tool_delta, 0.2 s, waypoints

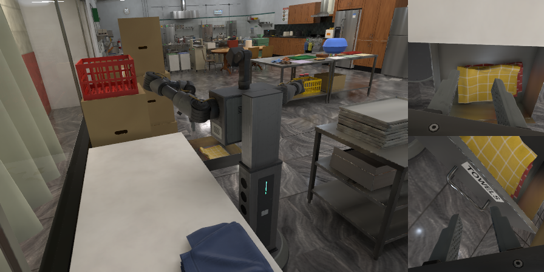R 265 762 1831, -54 84 -2, -82 -52 22, 38. L -109 643 1634, 2 99 11, -16 -11 98, 44. Base. Camera 1604, -2 40 92, 100 5 0

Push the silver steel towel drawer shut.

R492489524489508486500 L500500500 B500500500
